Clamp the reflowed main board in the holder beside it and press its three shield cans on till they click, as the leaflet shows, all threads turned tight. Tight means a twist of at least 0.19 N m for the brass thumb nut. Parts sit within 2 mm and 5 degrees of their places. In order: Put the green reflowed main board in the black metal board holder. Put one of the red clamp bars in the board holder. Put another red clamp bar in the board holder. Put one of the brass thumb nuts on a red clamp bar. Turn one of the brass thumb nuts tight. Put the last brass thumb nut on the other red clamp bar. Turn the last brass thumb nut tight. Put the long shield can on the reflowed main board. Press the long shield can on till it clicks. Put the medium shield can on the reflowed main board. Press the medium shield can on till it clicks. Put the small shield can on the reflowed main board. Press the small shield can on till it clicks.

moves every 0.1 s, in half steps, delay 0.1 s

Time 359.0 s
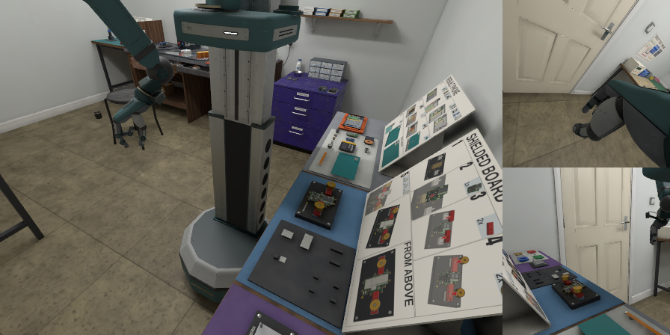C535 R412594421502599487403499475015t515526624i515568626m506543575e402463422

R488510580501530502500
R492508577501530502500
R496508576500530500500
R502508574500530500500
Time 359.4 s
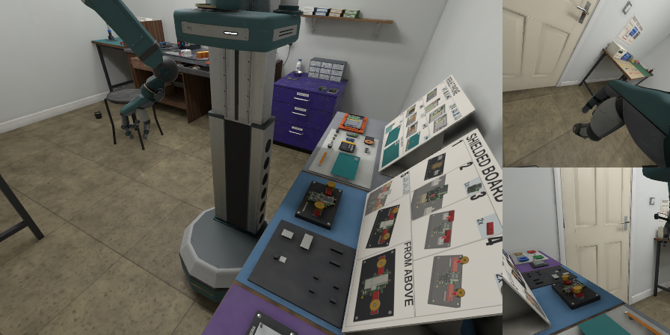C535 R410595437499599486400499497015t515526624i515568626m506543575e395468439

R507508575500530500500
R511508573500530500500
R512508571500530500500
R518508569500530500500
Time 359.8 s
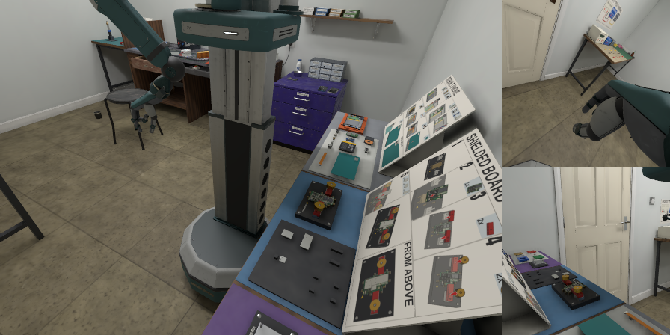C535 R412597450497599486401499516015t515526624i515568626m506543575e393472453

R520508565500528500500
R522508558500526500500
R521506550501524502500
R518506539500518500500
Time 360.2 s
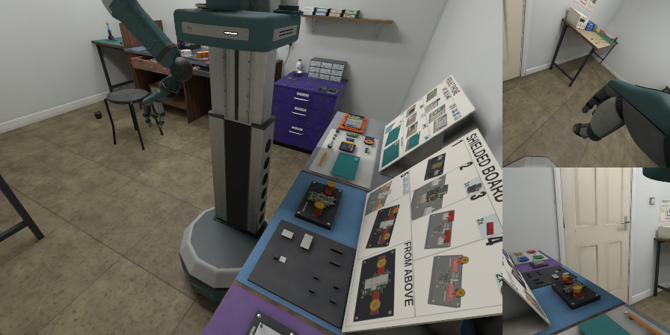C535 R417599464493599487408499538015t515526624i515568626m506543575e395478474

R516504531500514500500
R512502521500510500500
R509502515500508500500
hold
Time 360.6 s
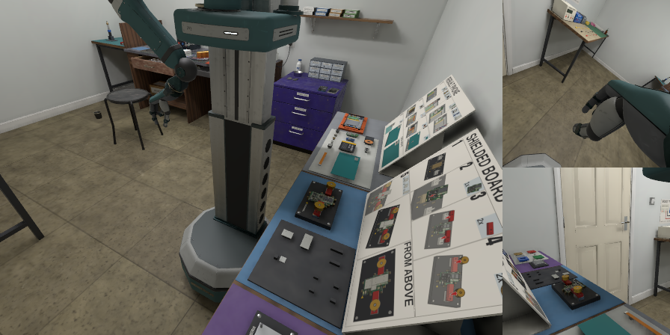C535 R419599468492599488411499546015t515526624i515568626m506543575e396480481

hold
hold
hold
B501500503
B502500509
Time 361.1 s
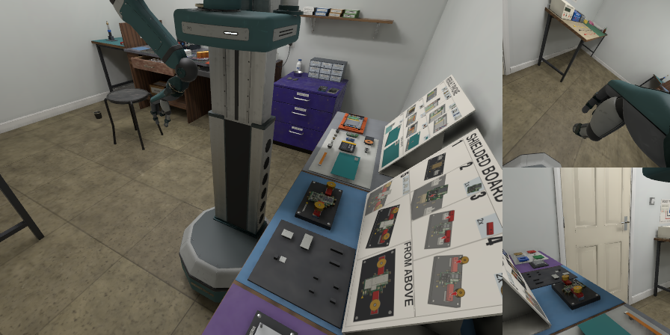C535 R420599469492599488411499546015t515526624i515568626m506543575e397480481

R500500500 B503500517
B505500525
B507500531
B508500538
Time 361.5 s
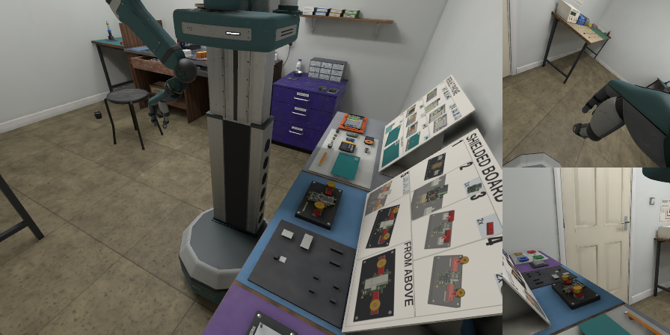C535 R419599463493599488408499540015t515526624i515568626m506543575e395480474

B509500544
B510500551
B511501556
B513501561
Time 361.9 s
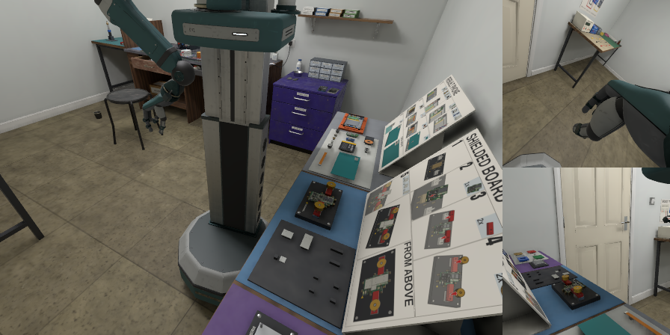C535 R419599449495599487404499527015t515526624i515568626m506543575e394480457

B514501565
R501500497 B515501570
B515501574
B516501577
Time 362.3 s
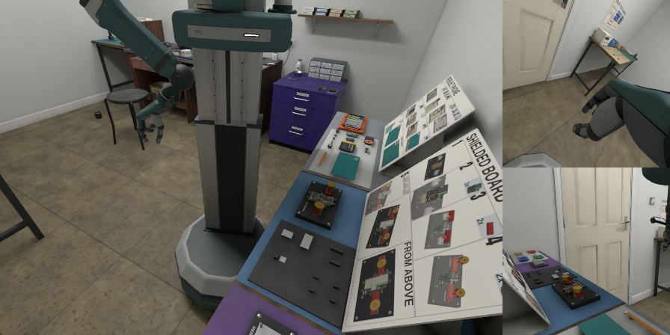C535 R422599430498599486400499506015t515526624i515568626m506543575e396480432

B517501580
B517501583
B518502586
B518502587
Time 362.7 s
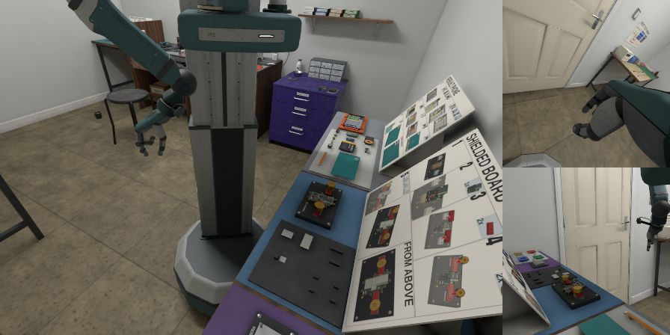C535 R431600409501599486402499482015t515526624i515568626m506543575e405480405

B518502586
B518502585
B518502586
B518502585
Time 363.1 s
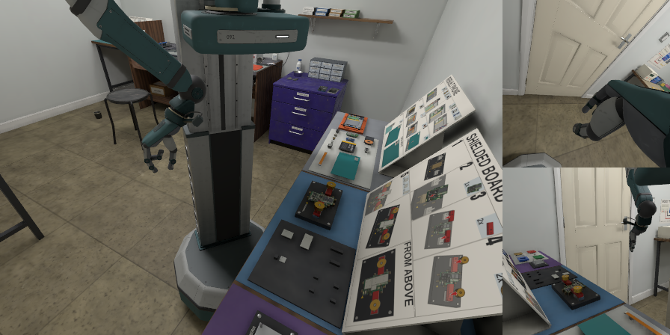C535 R443599392505599486408499460015t515526624i515568626m506543575e417480386

B517502583
B517502579
B516502577
B515501574
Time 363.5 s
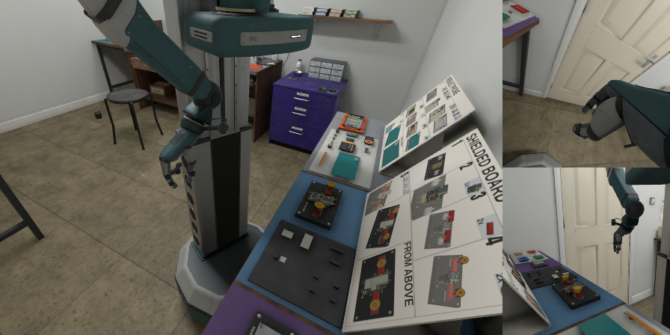C535 R461599378508599488421499439015t515526624i515568626m506543575e437480364

B514501570
B514501567
B513501563
B512501557
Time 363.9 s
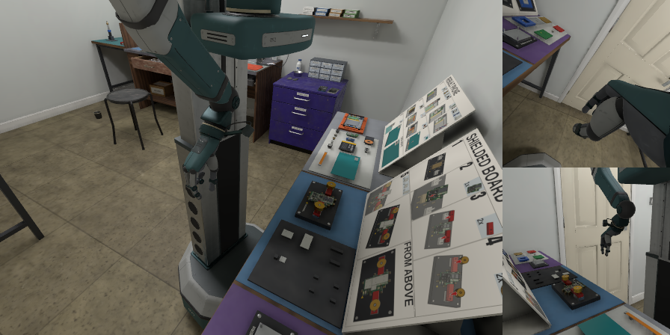C535 R480599368510599490436499423015t515526624i515568626m506543575e462480348

B510501551
B509501545
B508501539
B507501533
